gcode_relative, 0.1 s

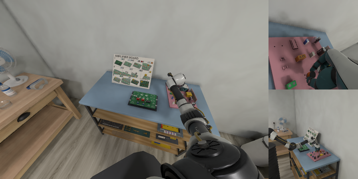R 440 -674 54, 0 0 -100, 9 -100 0, 5, tips 15 31 124, 16 59 125, 7 44 69, -10 40 61, -21 40 54. Base. Head -26 41. Camera 84 -43 636, 65 -32 -68, -44 -90 1

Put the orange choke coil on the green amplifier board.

G91 G1 X0.1 Y0.1 Z2.7 A0.0 B0.0 C0.0 S0.0
M100 (little) -0.3 0.0 -1.2
